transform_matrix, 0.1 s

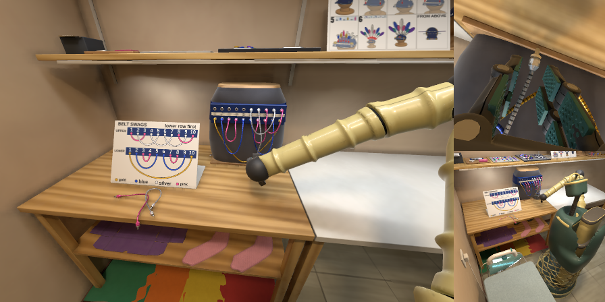R 756 -252 881, 85 -27 -45, 27 96 -8, 30. Head -9 28. Camera 140 -15 1289, 87 -14 -47, -16 -99 0
matrix: -0.451 0.266 0.852 0.756 0.054 0.961 -0.272 -0.252 -0.891 -0.076 -0.447 0.881; gripper: 0.030
head: -0.157 0.489

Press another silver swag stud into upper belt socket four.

matrix: -0.444 0.259 0.858 0.756 0.050 0.963 -0.265 -0.252 -0.895 -0.075 -0.440 0.881; gripper: 0.000
